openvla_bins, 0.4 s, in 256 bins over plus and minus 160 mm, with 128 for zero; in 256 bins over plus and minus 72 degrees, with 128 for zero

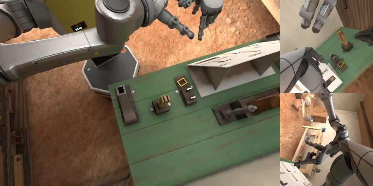R 144 -220 386, 90 20 39, 17 -98 10, 104, tips 9 -10 133, 26 112 135, 6 113 135, -11 43 71. L 218 -266 523, 4 27 96, -15 -95 27, 73, tips 9 10 133, 17 -111 135, 6 -47 80, -11 -43 71. Base. Camera 692, -4 -27 -96

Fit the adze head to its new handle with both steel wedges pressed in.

132 188 140 146 117 192 255 128 128 128 128 128 128 128 128 128 128 128 128 128 128 128 128 128 128 179 128 128 128 128 128 128 128 128 128 128 128 128 128 128 128
